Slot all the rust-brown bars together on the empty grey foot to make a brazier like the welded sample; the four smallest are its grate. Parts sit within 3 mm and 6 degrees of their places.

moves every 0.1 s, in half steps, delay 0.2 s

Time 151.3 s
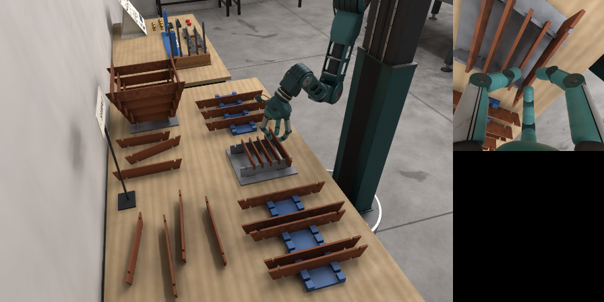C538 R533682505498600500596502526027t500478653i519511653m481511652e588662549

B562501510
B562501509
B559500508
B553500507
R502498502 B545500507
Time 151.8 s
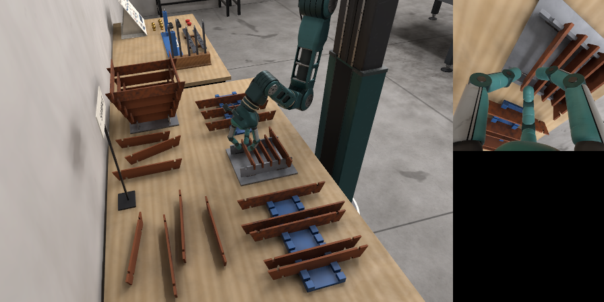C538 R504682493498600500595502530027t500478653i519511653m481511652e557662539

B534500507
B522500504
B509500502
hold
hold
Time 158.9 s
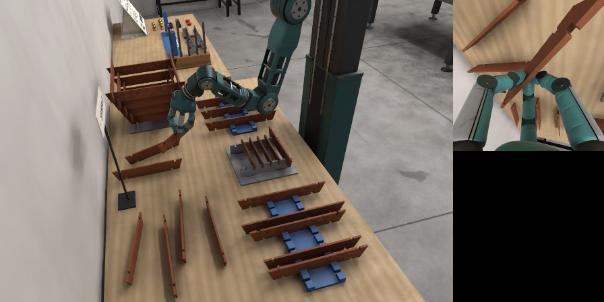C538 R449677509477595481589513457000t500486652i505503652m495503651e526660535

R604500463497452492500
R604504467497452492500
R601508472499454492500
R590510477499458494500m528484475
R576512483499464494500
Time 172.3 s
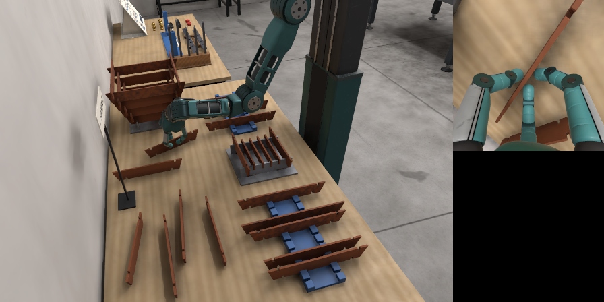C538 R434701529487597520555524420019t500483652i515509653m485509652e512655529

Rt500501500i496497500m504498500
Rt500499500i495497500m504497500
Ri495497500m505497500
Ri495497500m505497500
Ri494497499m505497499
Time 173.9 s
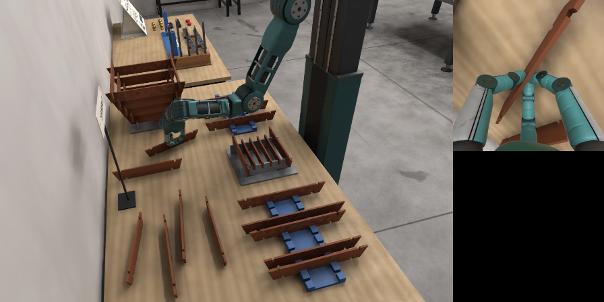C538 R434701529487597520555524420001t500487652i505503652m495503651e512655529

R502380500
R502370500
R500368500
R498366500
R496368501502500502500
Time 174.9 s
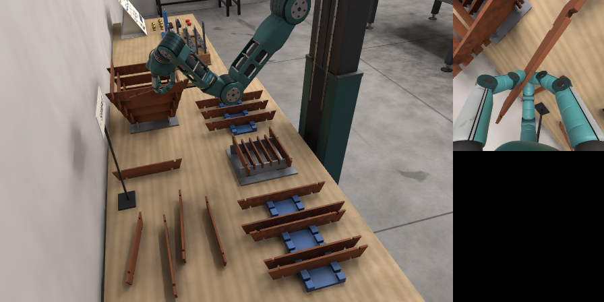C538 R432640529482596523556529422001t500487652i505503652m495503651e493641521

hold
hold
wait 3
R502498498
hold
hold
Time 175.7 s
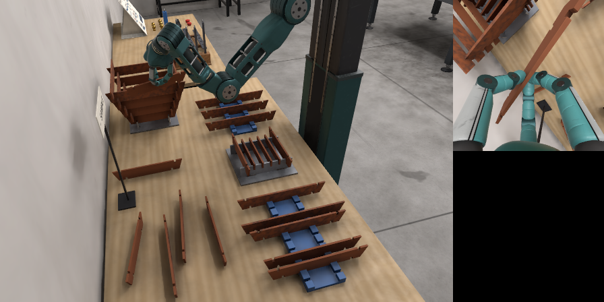C538 R430635530479595524556532423001t500487652i505503652m495503651e490637519

hold
B500500498
B498500493
B495500486
B493500478
R505496503 B491500470
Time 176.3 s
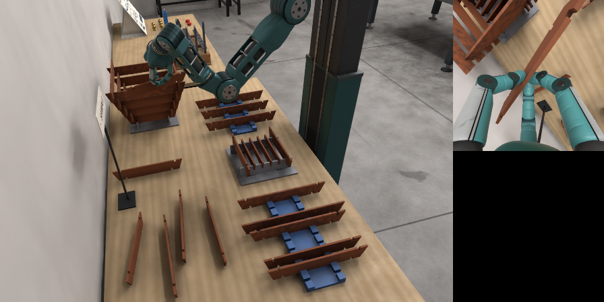C538 R430635531479595524555532423001t500487652i505503652m495503651e490637520

B489500463
R502496502 B487501456
R502496502 B485501449
B483501444
B481501440
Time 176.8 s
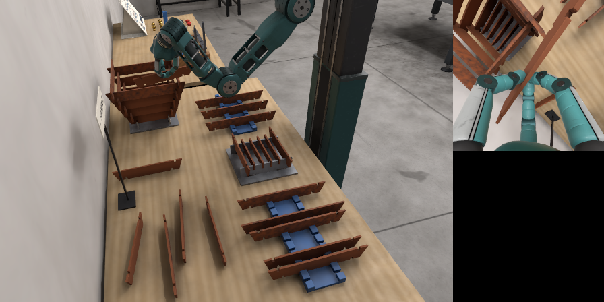C538 R434635549482595526546532417001t500487652i505503652m495503651e492637531

B479501435
R502496500 B478501430
B478502426
R502496500 B477502423
B475502422
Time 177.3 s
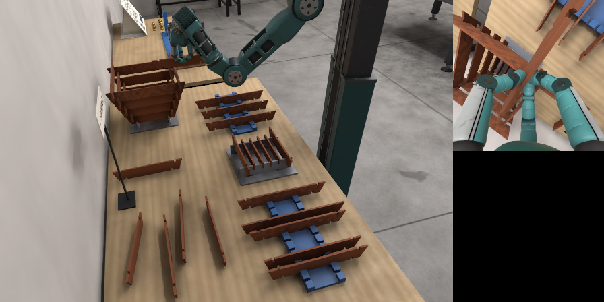C538 R449635583489595530525532408001t500487652i505503652m495503651e500637551

R502496500 B475502420
R504494497502502500500 B475502418
R502496498 B475502418
B475502419
B475502420
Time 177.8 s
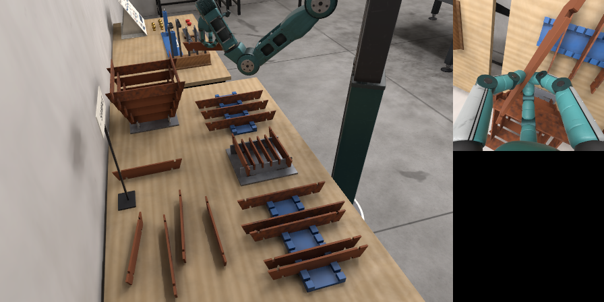C538 R477635620499595532495532405001t500487652i505503652m495503651e517637573

B475502422
B477502424
B478502427
B479502431
B480502436
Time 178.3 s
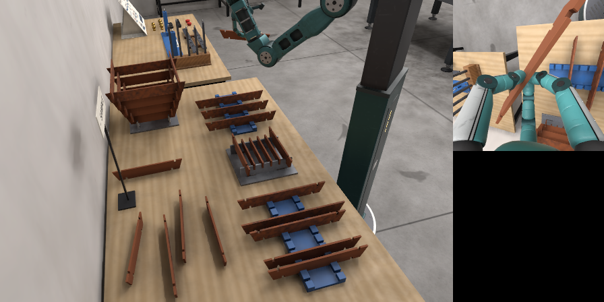C538 R516635645509595531467532411001t500487652i505503652m495503651e539637589

B481501441
B483501447
B485501452
R498496498 B487501457
B489501464
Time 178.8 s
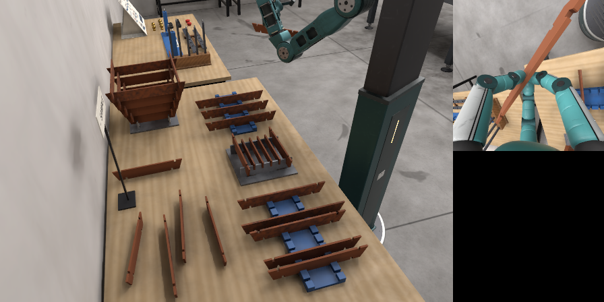C538 R551635656516595528446532422001t500487652i505503652m495503651e560637596

B492501471
B494501479
R498498498 B496501486
R496498499500498500500
B496501499
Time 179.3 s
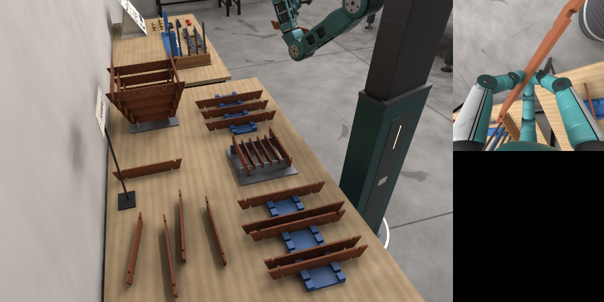C538 R570635659520595525436532430001t500487652i505503652m495503651e572637598

B489501502
B480501505
B471500510
B463500514
B455500515
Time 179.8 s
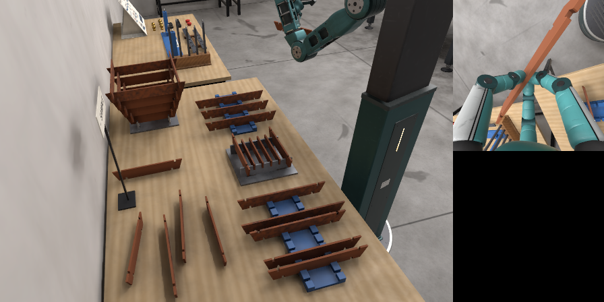C538 R573635656520595525436532430001t500487652i505503652m495503651e575637595

B448499516
B443499519
B439499518
B435498518
B432498519
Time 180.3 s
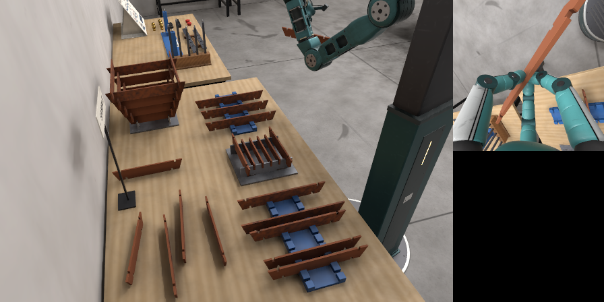C538 R582635628519595526440532427001t500487652i505503652m495503651e588637564

B431498518
B431498517
B433498516
B435498514
B440498512
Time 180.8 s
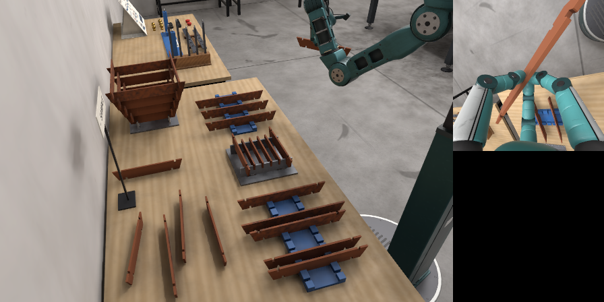C538 R594635597517595527444532423001t500487652i505503652m495503651e602637537

B445499511
B450499509
B457499509
B466499507
B474499504
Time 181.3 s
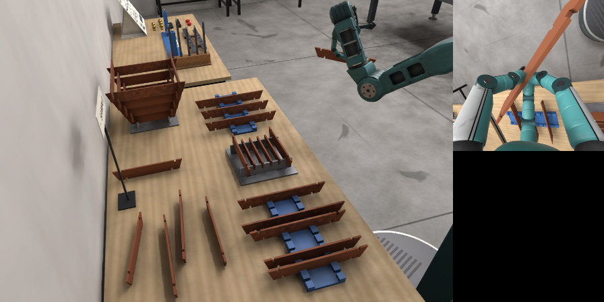C538 R608635568515595528448532421001t500487652i505503652m495503651e619637508

B482499502
B492499500
hold
hold
hold
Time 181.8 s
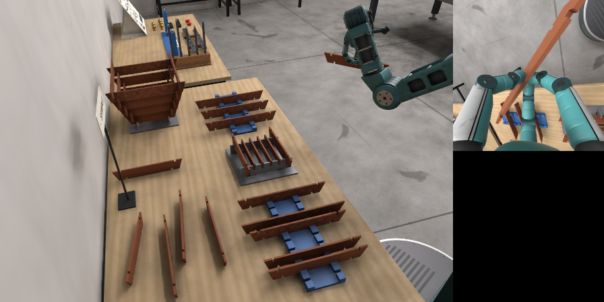C538 R614634557515595529450532420001t500487652i505503652m495503651e626637498

hold
hold
R483504480498494500500 B500500500
R461516463496488503500
R438524446498482502500
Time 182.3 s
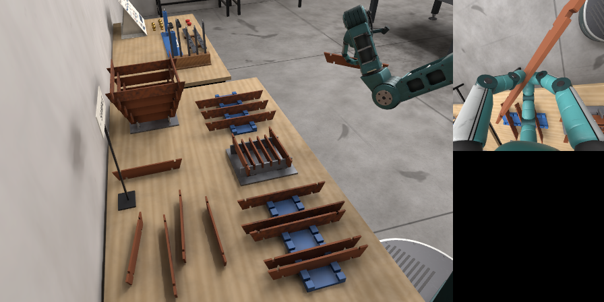C538 R614635557515595528450532420001t500487652i505503652m495503651e626637498

R426530434500478502500
R419532426498476502500
R417534425496476503500
R417534425492476503500
R417536425490476503500
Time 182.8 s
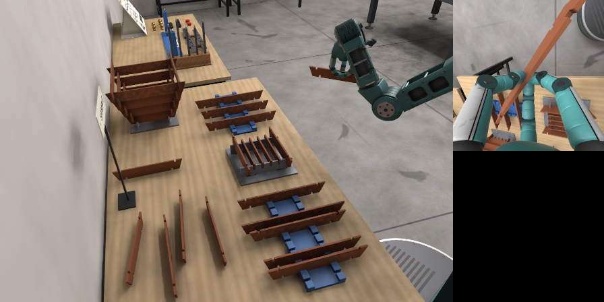C538 R597642542508596528464529411001t500487652i505503652m495503651e622642486

R415536425488478502500
R415534425486478500500
R417532425488480500500
R417534425488480500500
R415534425488478502500
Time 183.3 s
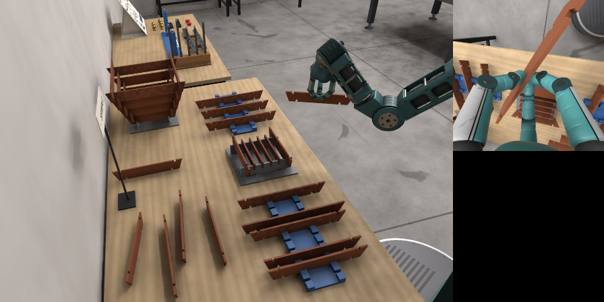C538 R573653521502598520484520403001t500487652i505503652m495503651e617642475

R415532425490478501500
R415534425492476501500
R415534427492476501500
R417534427492478499500
R420534430492478499500
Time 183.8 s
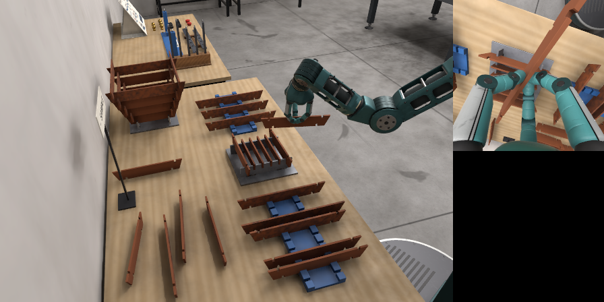C538 R547665498500600510507510401001t500487652i505503652m495503651e607636464

R429534439492480501500
R443534453494484501500
R463532469496490503500
R482528486498496502500
R494516497
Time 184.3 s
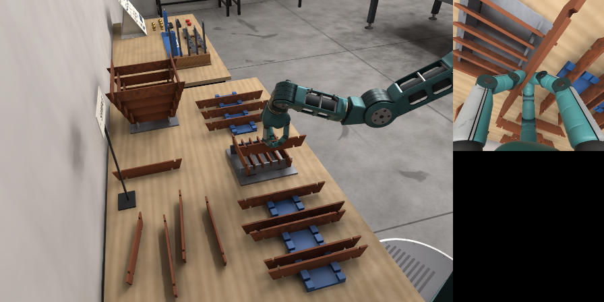C538 R529675482500600504524503403001t500487652i505503652m495503651e599626459

hold
hold
hold
R502496500
hold
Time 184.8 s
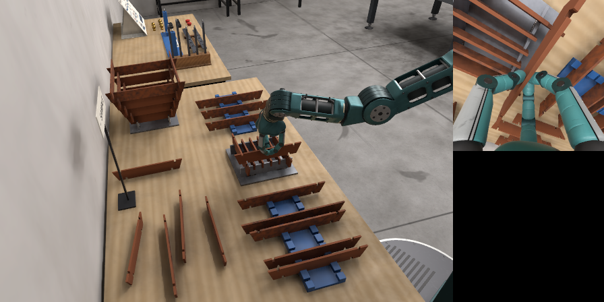C538 R527679480499600503526503403001t500487652i505503652m495503651e598624458

R500500500
R500506502
R502510502502498500500
R502512502
R500512500500500500500
R498512502
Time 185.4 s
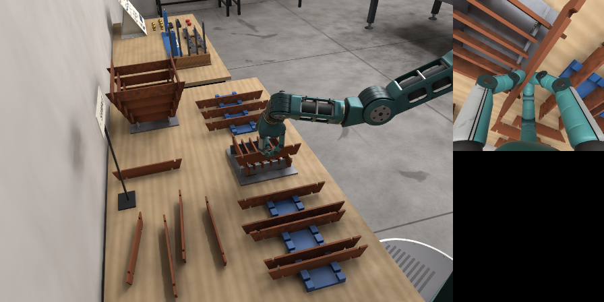C538 R527682480500600503526503404001t500487652i505503652m495503651e598625458

R500510500
R506506497
R506502497
R500500502
R498500502
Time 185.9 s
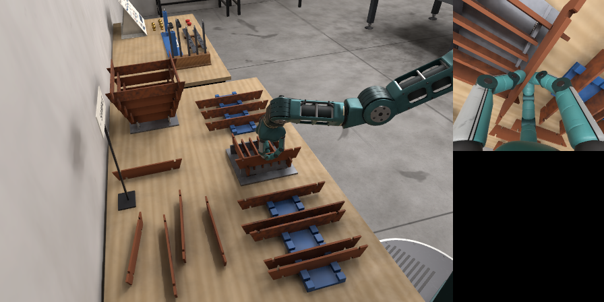C538 R527685481500600503526503403001t500487652i505503652m495503651e598625458

R498500498
R499502496
R500506498
R502506500
hold
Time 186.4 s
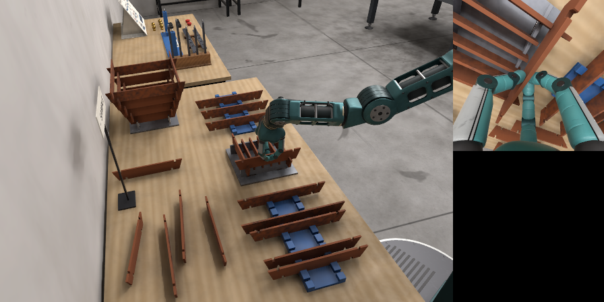C538 R527687481500600503526503403000t500487652i505503652m495503651e598624458

hold
R500502500t500520489i477487481m523487482
Rt500507497i491495495m508495495
Rt500499500i501500500m499500500
Rt500499500
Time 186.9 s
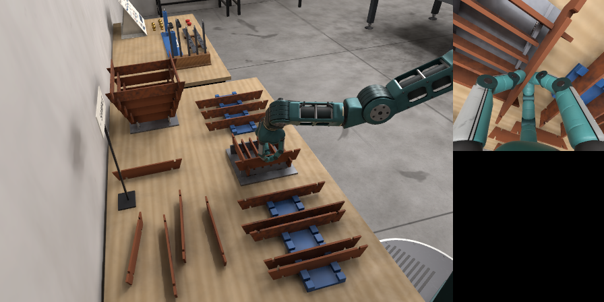C538 R527687481500600503526503403001t500486652i505503652m495503651e597624458

Rt500499500i501501500m499501500
Rt500499499i501501499m499501499
Rt500495499i506503499m494504499
R502500500t500493499i511506499m490506500
Rt500494500i510506500
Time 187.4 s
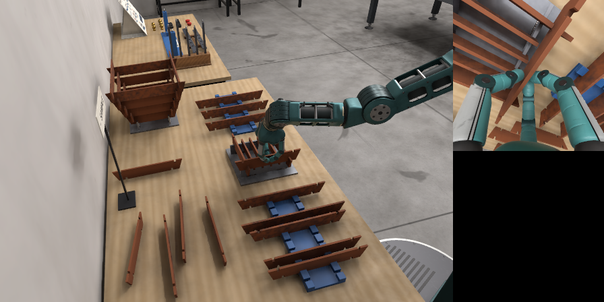C538 R527688480500600503526503404007t500483652i508505652m492505651e597624458

Rt500499501i506503501
Rt500502501m498501501
Rt500503501i500500501
Rt500502500
hold
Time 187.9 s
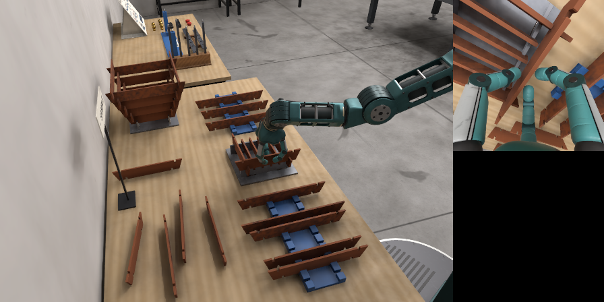C538 R527688480500600503526503404025t500479653i518510652m483510652e598624458

hold
R500474500
R500450500
R500448500
R500458500
R500474500
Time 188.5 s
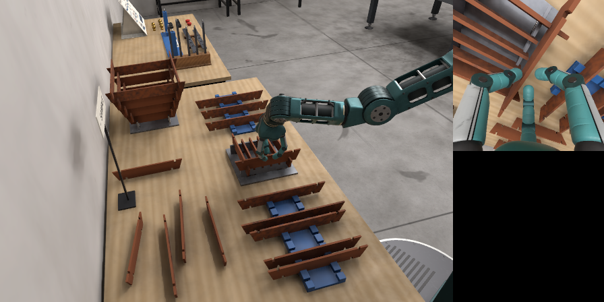C538 R527682480499600503526503403024t500480652i517510652m483510652e598625458

hold
hold
hold
hold
B503500504
B507500512
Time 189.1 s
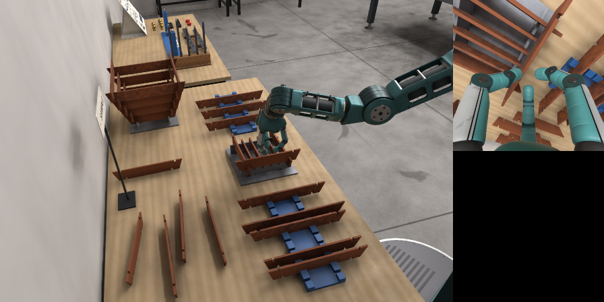C538 R527676480500600503526503404024t500480652i517510652m483510652e598624458

B512500522
R498502500 B518500530
B523501538
R498502500 B527501547
B531502553
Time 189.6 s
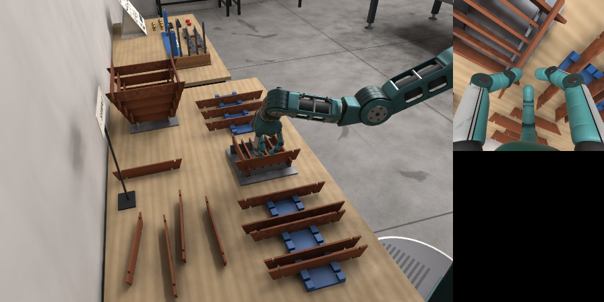C538 R522676475499600503531503405024t500480652i517510652m483510652e593624457

R498500498 B536502559
B539502563
B542503568
R500502500 B544503574
B546503576
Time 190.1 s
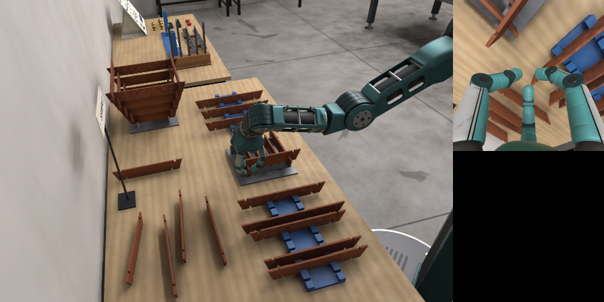C538 R505676453499600503550503414024t500480652i517510652m483510652e578624450

B548504578
R500500498 B549504581
B549504580
B549504579
B548504579
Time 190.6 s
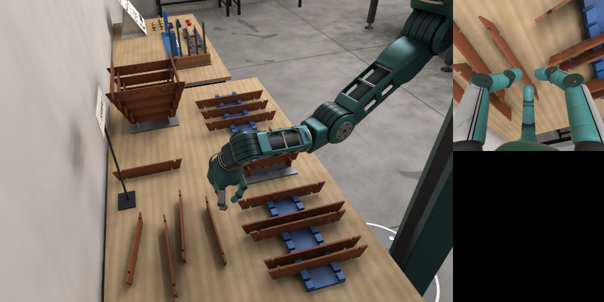C538 R489676417498600502574503433024t500480652i517510652m483510652e561624436

B547504576
B545504573
B543503569
B539503564
B536503559
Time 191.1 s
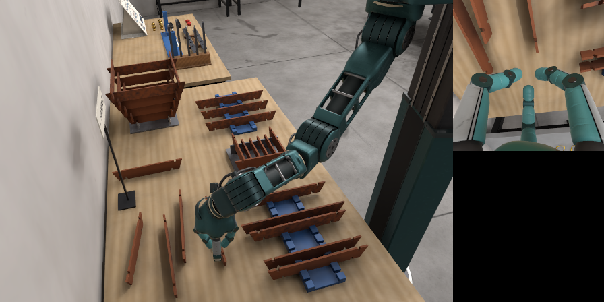C538 R485676377497600502591503458024t500480652i517510652m483510652e547624417

R502498502 B533502553
B529502545
B524502539
R500498500 B519501531
B514501522
